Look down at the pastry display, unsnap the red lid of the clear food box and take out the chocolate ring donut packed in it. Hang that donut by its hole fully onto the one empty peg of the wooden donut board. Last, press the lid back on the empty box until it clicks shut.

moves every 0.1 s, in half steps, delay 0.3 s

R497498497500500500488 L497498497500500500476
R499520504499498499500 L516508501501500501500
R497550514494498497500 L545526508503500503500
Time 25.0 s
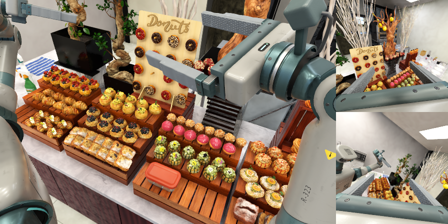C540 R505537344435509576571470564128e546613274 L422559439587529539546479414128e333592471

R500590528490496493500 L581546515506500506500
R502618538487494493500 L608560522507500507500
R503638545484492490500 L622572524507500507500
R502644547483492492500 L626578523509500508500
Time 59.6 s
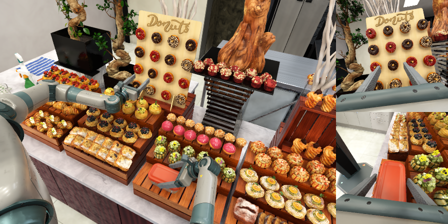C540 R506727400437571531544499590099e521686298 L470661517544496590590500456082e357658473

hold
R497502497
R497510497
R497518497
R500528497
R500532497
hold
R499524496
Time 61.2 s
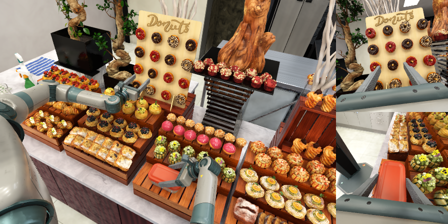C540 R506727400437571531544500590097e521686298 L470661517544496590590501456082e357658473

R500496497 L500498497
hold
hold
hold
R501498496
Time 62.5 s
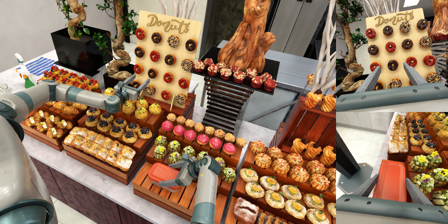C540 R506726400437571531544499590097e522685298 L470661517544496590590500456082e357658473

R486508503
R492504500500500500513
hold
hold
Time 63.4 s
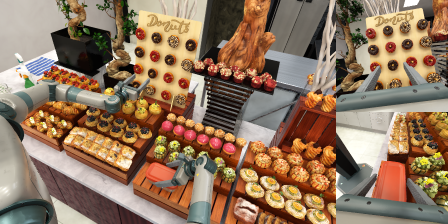C540 R502727402437571531544500590110e520687299 L470661517544496590590500456082e357658473

R480406463
R468396447
R464396437
R464408437
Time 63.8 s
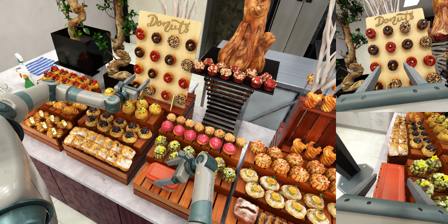C540 R502722401437571531544500590110e521685298 L470661517544496590590500456082e357658473

R470426445
R478452462
R487472479
hold
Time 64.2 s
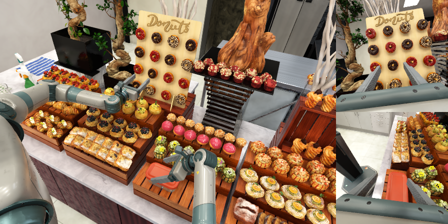C540 R497706393437571532544499590110e525682291 L470661517544496590590500456082e357658473

hold
hold
hold
hold
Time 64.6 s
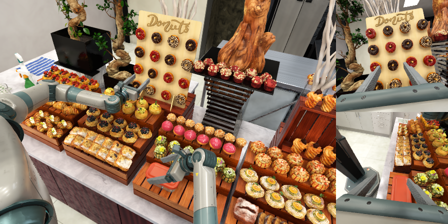C540 R495700388437571531544499590110e527681287 L470661517544496590590500456082e357658473

hold
hold
hold
hold
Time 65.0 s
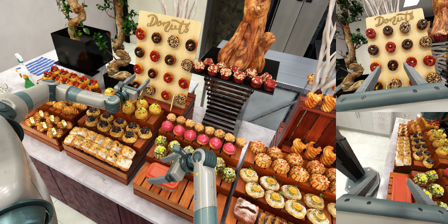C540 R495700388437571531544500590110e527680287 L470661517544496590590500456082e357658473

hold
hold
hold
hold
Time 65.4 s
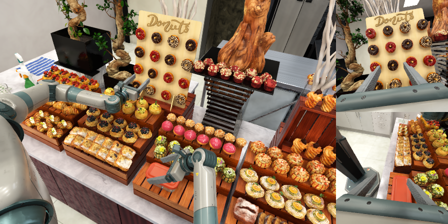C540 R495700388437571531544500590110e527680287 L470661517544496590590500456082e357658473

done
